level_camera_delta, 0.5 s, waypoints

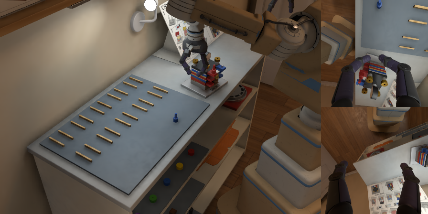R 505 604 1408, 0 100 0, -85 0 -53, 126, tips 0 -74 146, 0 74 147. L 128 721 1128, 3 100 0, -92 2 38, 19, tips 0 18 146, 0 -17 147. Base. Camera 871, 0 62 78, 100 0 0

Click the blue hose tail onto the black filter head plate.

R500500500500500500500 L496539457500483503501t500500500i500500500 B500500500
